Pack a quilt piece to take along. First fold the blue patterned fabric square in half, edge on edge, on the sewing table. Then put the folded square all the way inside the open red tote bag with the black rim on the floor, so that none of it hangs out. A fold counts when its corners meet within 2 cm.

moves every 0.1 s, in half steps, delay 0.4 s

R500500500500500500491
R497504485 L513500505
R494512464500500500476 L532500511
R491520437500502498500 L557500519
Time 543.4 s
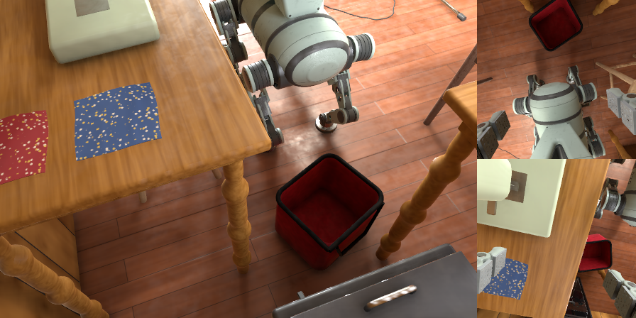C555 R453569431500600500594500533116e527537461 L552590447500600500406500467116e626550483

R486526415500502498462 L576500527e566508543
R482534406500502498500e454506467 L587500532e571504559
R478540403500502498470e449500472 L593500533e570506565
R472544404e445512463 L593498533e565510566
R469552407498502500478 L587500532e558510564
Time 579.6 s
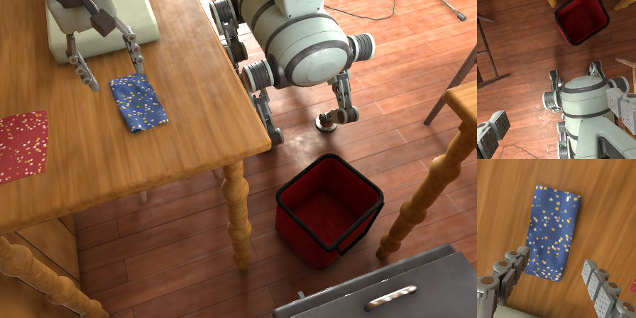C555 R440615378505600503411506456070e499555436 L591590460500600500406500467116e656555509

R497520495498500500484
R495542493498498500468
R493552492500498500500
R495548493
R497540495500498500500
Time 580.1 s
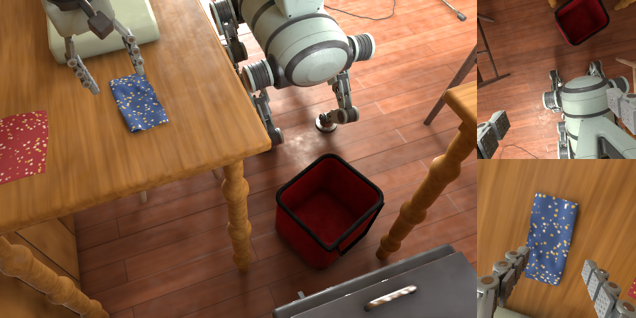C555 R440615377506600503411507456070e497556435 L591590460500600500406500467116e656555509

R500530498500498500481
R503516503
R505504503500500500489
R507504504
R507504504500500500490
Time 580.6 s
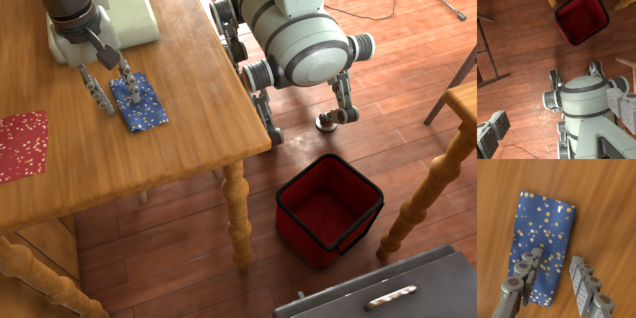C555 R439627375506600503411507454036e496561432 L591590460500600500406500467116e656555509

R509504504
R507504504
R507504504500500500497e505492505
R507504506
R505504503
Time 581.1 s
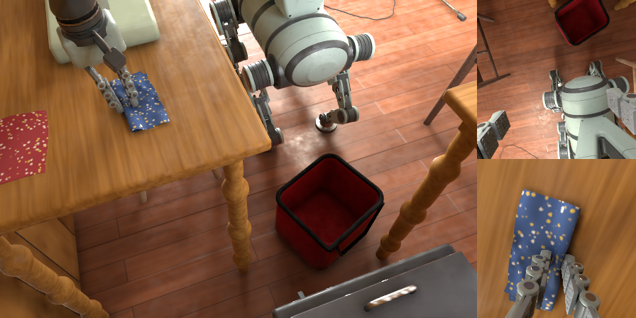C555 R440628376506600503411507454014e498561432 L591590460500600500406500467116e656555509

hold
hold
R502504500500500498494
R502504500500500498494
hold
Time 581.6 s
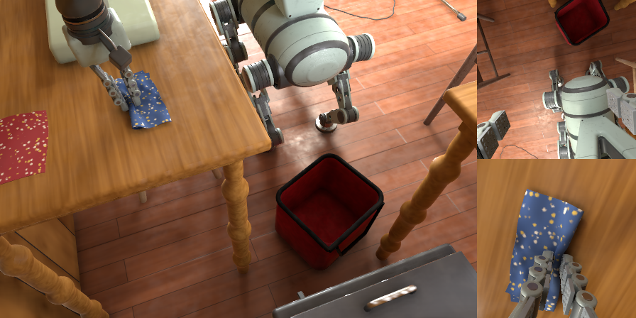C555 R442628377505600503411506454011e500560433 L591590460500600500406500467116e656555509

hold
hold
hold
hold
hold
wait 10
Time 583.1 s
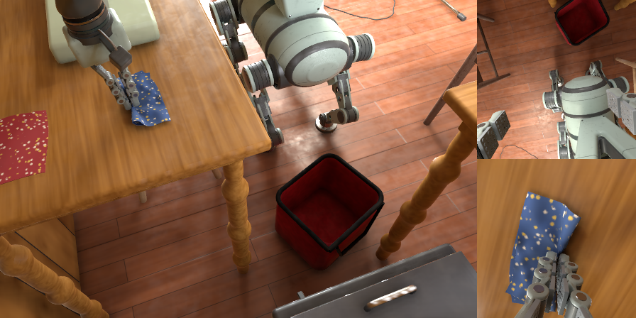C555 R442629377506600503411507454002e500560433 L591590460500600500406500467116e656555509

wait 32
R502492500500502502500
R507472504499502506500
R513450507496500507500
R516438510496498507500
R520432513496500507500
R528428514
R528434512
R521452509
R511472506
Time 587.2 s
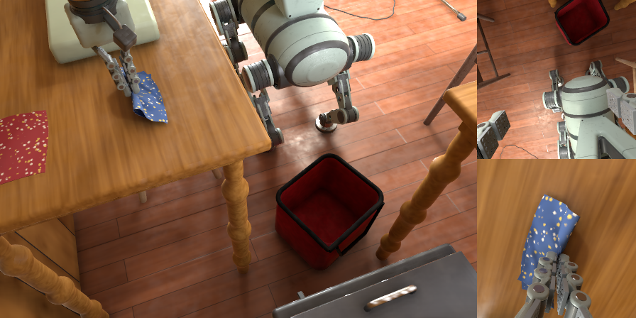C555 R445619378502600501411502454002e505556436 L591590460500600500406500467116e656555509

R505488503
hold
hold
hold
hold
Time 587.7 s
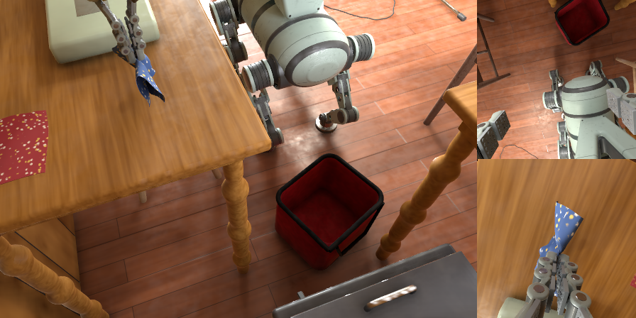C555 R450604381500600500411500454002e510550442 L591590460500600500406500467116e656555509

hold
hold
hold
hold
hold
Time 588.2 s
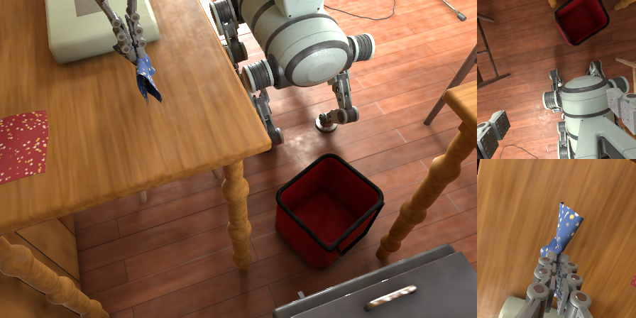C555 R451604381500600500411500454002e510550442 L591590460500600500406500467116e656555509

hold
hold
hold
hold
hold
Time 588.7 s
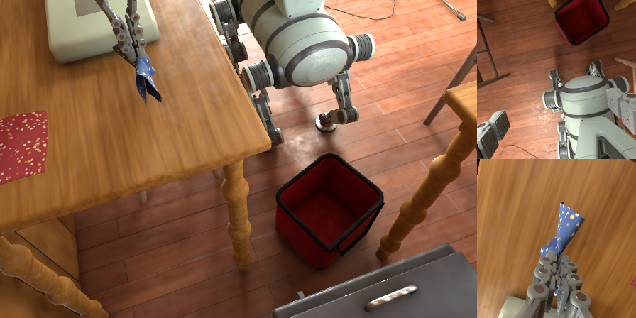C555 R451604381500600500411500454002e510550442 L591590460500600500406500467116e656555509

hold
hold
R522498495501498496500
R550494488503494495500
R575490484506492493500
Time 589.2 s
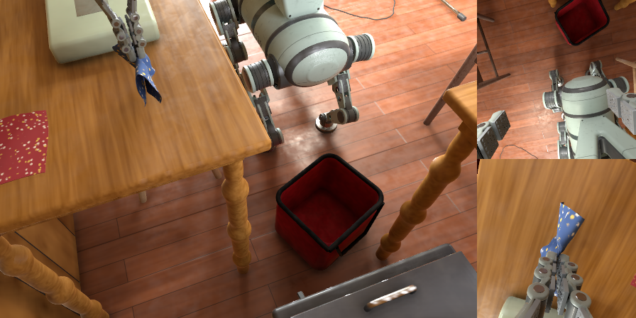C555 R451604381500600500411500454002e510550442 L591590460500600500406500467116e656555509

R590490481506490491500
R599494479506490489500
R603500478506490489500
R603510478506494489500
R601516477506500491500
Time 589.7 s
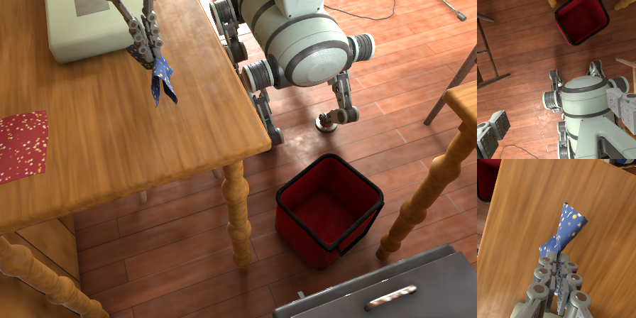C555 R460603379503600502413504451002e513550442 L591590460500600500406500467116e656555509

R601524477506504491500
R599534479506504491500
R592544481506504491500
R588554483506506493500
R578566482505514497500e522530493
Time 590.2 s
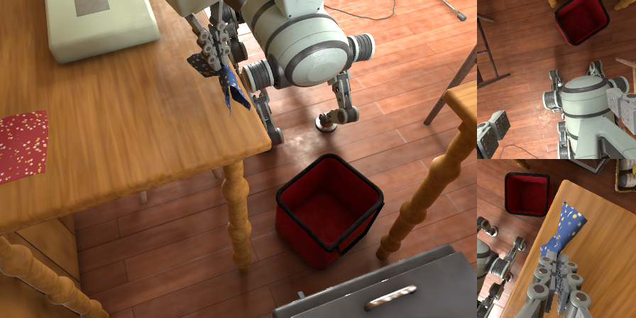C555 R488604372512599509417515447002e519554442 L591590460500600500406500467116e656555509

R567578484506522501500
R556586488505524503500
R549592490503524503500
R547594492503526505500
R546594494505526505500
